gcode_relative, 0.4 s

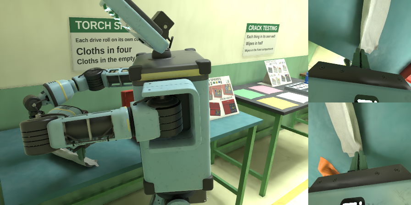R 538 -173 79, -21 -5 -98, 52 84 -16, 3. L 341 -58 79, 4 -21 -98, -52 -84 16, 2. Base. Camera 36 883 665, 0 -95 -32, -100 -1 4

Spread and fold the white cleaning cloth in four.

T1 G91 G1 X13.1 Y22.5 Z-24.9 A0.0 B0.0 C0.0 S3.4
T2 G91 G1 X13.8 Y23.0 Z-25.5 A0.0 B0.0 C0.0 S3.3
